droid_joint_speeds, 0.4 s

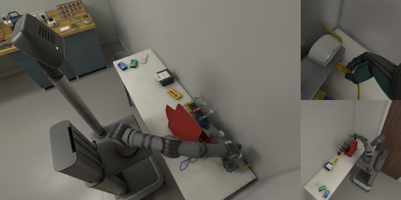R joints 50 71 33 50 -47 59 85, 535 -335 45, 17 40 -90, -13 -90 -42, 7, tips 10 30 103, 20 50 106, 6 49 105. Torso joints 576. Base. Camera 86 -365 1042, 22 54 -82, 89 -45 -6

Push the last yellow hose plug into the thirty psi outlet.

[0.10, -0.10, -0.02, 0.21, 0.00, -0.09, 0.02, 1.00, -0.003, -0.011, 0.003, 0.002, 0.006, 0.001, 0.000, 0.005, 0.003, 0.000, 0.001, 0.000, 0.002]
